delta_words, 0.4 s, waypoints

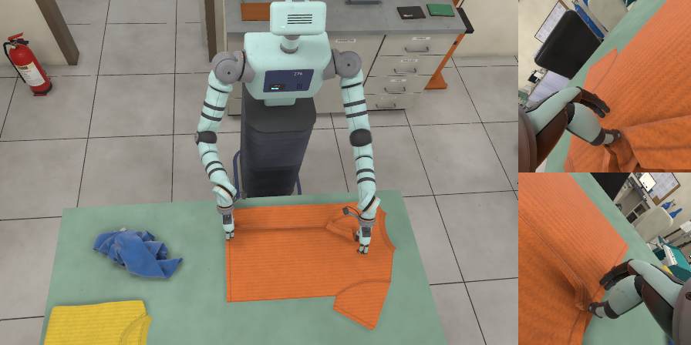R -32 1445 541, -1 100 6, 10 6 -99, 34, tips 12 16 104, 18 63 105, 3 63 105. L 489 1443 490, 1 100 -4, -10 4 99, 33, tips 12 -17 104, 18 -62 105, 4 -63 105. Base. Camera 2289, 5 87 49, 100 -6 0

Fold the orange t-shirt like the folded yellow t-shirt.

R right 4 up 9 near 32 tipaway 0 open 1t500499500i500500500m500500500 L up 6 near 22 tipnear 6 tipright 1 open 2t500502500i500499500m500499500 B500500500
